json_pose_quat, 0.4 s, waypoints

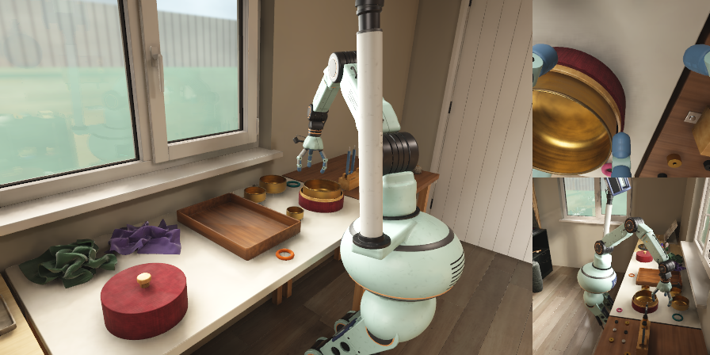R 459 -310 120, 1 7 -100, -31 -95 -7, 102, tips 0 -60 147, 51 29 147, -49 29 147. Base. Camera -409 924 586, 64 -69 -33, -73 -69 2
{"arm": {"position": [0.459, -0.310, 0.120], "rotation": [0.036, -0.987, 0.158, 0.001], "gripper": 0.102, "thumb": [0.000, -0.060, 0.147], "index": [0.051, 0.029, 0.147], "middle": [-0.049, 0.029, 0.147]}, "base": [0.000, 0.000, 0.000]}

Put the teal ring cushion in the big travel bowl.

{"arm": {"position": [0.496, -0.331, 0.120], "rotation": [0.045, -0.976, 0.215, -0.008], "gripper": 0.077, "thumb": [0.000, -0.049, 0.147], "index": [0.037, 0.022, 0.147], "middle": [-0.039, 0.022, 0.147]}}
